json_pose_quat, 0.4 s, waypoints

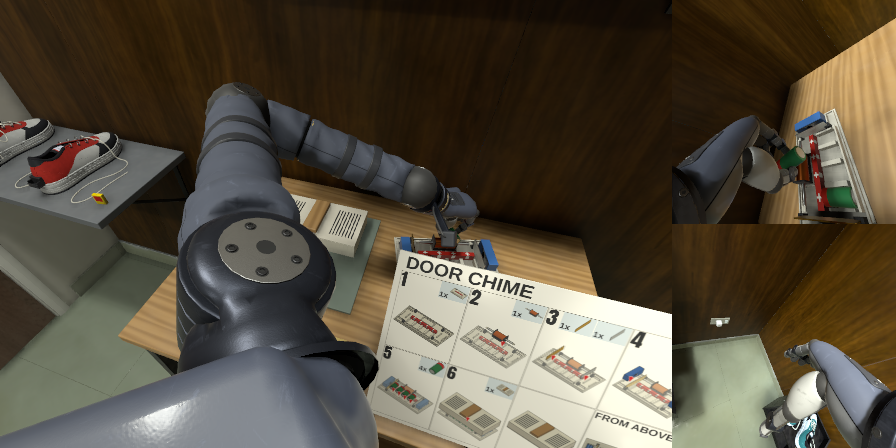R 631 -226 1202, 0 0 -100, 100 0 0, 96, tips 15 -12 123, 21 106 124, 4 106 125, -13 107 122, -28 104 102. L 506 452 881, 18 19 -96, -98 10 -17, 10, tips 16 -28 124, 17 -62 126, 7 -45 63, -10 -43 56, -22 -42 51. Head 69 45. Camera 79 76 1409, 25 66 -71, 93 -36 0
{"right": {"position": [0.631, -0.226, 1.202], "rotation": [0.000, 0.707, 0.707, 0.000], "gripper": 0.096, "thumb": [0.015, -0.012, 0.123], "index": [0.021, 0.106, 0.124], "middle": [0.004, 0.106, 0.125], "ring": [-0.013, 0.107, 0.122], "little": [-0.028, 0.104, 0.102]}, "left": {"position": [0.506, 0.452, 0.881], "rotation": [0.134, -0.669, 0.731, 0.010], "gripper": 0.010, "thumb": [0.016, -0.028, 0.124], "index": [0.017, -0.062, 0.126], "middle": [0.007, -0.045, 0.063], "ring": [-0.010, -0.043, 0.056], "little": [-0.022, -0.042, 0.051]}, "head": [1.203, 0.786]}

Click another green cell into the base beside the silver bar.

{"right": {"rotation": [0.000, 0.710, 0.704, 0.000]}, "left": {"position": [0.547, 0.402, 0.853], "rotation": [0.136, -0.551, 0.823, -0.023], "gripper": 0.000, "thumb": [0.018, -0.050, 0.117], "index": [0.019, -0.041, 0.117], "ring": [-0.010, -0.041, 0.057], "little": [-0.021, -0.041, 0.051]}, "head": [1.201, 0.786]}
